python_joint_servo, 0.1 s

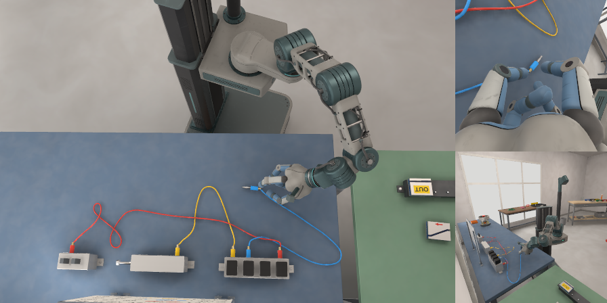R joints 7 40 48 82 70 47 149, 291 -439 51, -66 -23 -71, -33 94 0, 21, tips 0 -20 158, 39 0 158, 0 20 158, 24 0 99. Torso joints 552. Base. Camera 307 -721 1292, -15 27 -95, 94 35 -5
arm.servo_j([0.119, 0.697, 0.843, 1.423, 1.219, 0.814, 2.597])
arm.gripper.move(0.021)
arm.move_thumb(0.000, -0.020, 0.158)
arm.move_index(0.039, 0.000, 0.158)
arm.move_middle(0.000, 0.020, 0.158)
arm.move_ring(0.024, 0.000, 0.099)
torso.move(0.552)
base.move(0.000, 0.000, 0.000)

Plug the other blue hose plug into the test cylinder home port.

arm.servo_j([0.146, 0.677, 0.876, 1.403, 1.249, 0.812, 2.595])
arm.move_thumb(0.000, -0.021, 0.158)
arm.move_index(0.039, 0.000, 0.157)
arm.move_middle(0.000, 0.020, 0.157)
